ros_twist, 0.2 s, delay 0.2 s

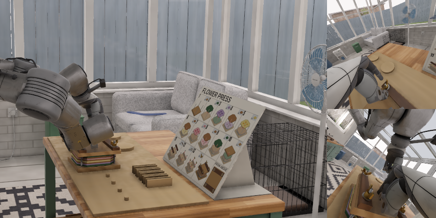R 641 0 82, 14 56 -81, 19 79 58, 0, tips 22 47 87, 19 53 135, 7 47 81, -11 44 72. L 683 69 120, 29 -10 -95, -37 -93 -1, 18, tips 15 -26 134, 16 -75 136, 6 -47 80, -10 -43 72. Base. Camera 274 -1629 526, 34 92 -19, 94 -34 3

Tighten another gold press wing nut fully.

right_twist: {linear: {x: 0.000, y: 0.002, z: 0.000}, angular: {x: 0.00, y: 0.00, z: 0.00}}
right_gripper: {position: 0.000}
right_thumb: {thumb_x: 0.000, thumb_y: 0.000, thumb_z: 0.000}
right_index: {index_x: 0.000, index_y: 0.000, index_z: 0.000}
right_middle: {middle_x: 0.000, middle_y: 0.000, middle_z: 0.000}
right_ring: {ring_x: 0.000, ring_y: 0.000, ring_z: 0.000}
left_twist: {linear: {x: 0.012, y: 0.004, z: -0.002}, angular: {x: -0.04, y: -0.12, z: 0.57}}
left_gripper: {position: 0.018}
left_thumb: {thumb_x: 0.000, thumb_y: 0.000, thumb_z: 0.000}
left_index: {index_x: 0.000, index_y: 0.000, index_z: 0.000}
left_middle: {middle_x: 0.000, middle_y: 0.000, middle_z: 0.000}
left_ring: {ring_x: 0.000, ring_y: 0.000, ring_z: 0.000}
cmd_vel: {linear: {x: 0.000, y: 0.000}, angular: {z: 0.00}}
